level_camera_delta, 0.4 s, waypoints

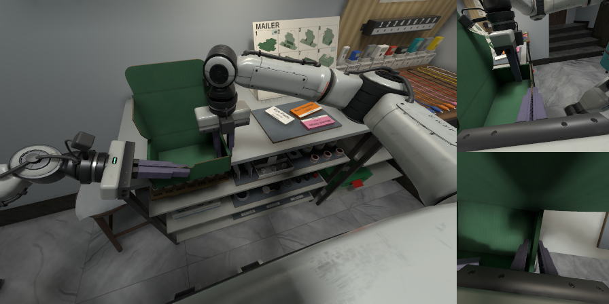R -13 383 326, 0 100 0, 96 0 29, 24. L -117 352 239, 85 45 26, 29 0 -96, 3. Base. Head -18 49. Camera 406, 0 76 66, 100 0 0

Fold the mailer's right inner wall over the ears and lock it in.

R500489501499500500500 L500500500500500500497 B500500500
